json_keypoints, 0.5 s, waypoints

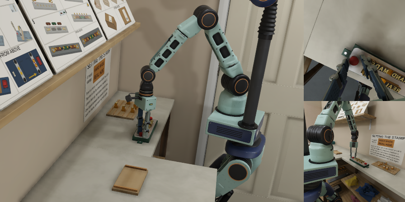R 375 250 867, -1 0 -100, 84 -55 -1, 37. Base. Camera -293 1864 1665, 34 -87 -35, -91 -40 10
{"arm": {"points": [376.4, 249.4, 987.2, 351.7, 265.4, 867.4, 399.2, 234.2, 866.9]}, "base": [0.0, 0.0, 0.000]}

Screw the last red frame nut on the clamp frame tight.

{"arm": {"points": [377.2, 249.2, 987.1, 348.3, 246.4, 867.2, 404.8, 252.3, 866.9]}, "base": [-0.1, -0.1, 0.000]}
